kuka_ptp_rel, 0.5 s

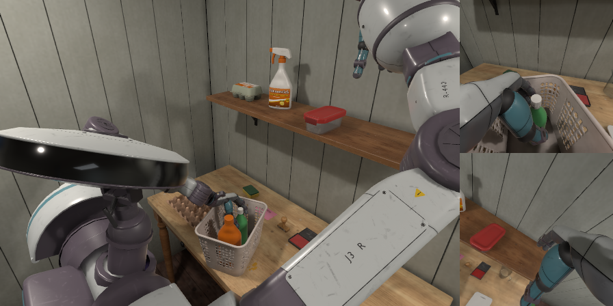R joints 137 18 -72 65 78 -102 45, 764 -26 1633, 0 0 -100, 100 0 0, 119, tips 21 -14 152, 30 130 154, 6 130 155. L joints -50 107 30 117 14 -30 136, 640 385 934, 26 -46 -85, -86 -50 1, 77, tips 21 -9 153, 30 -107 154, 6 -106 154. Torso joints 528. Camera -15 -409 1781, 54 71 -45, 79 -62 -3

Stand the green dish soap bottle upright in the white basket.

R: PTP_REL {A1 -0.04, A2 -0.07, A3 -0.02, A4 0.01, A5 -0.02, A6 0.00, A7 0.05}
L: PTP_REL {A1 19.83, A2 -4.84, A3 -7.96, A4 4.44, A5 21.20, A6 -2.81, A7 -20.62}
L: GRIP(76.5)
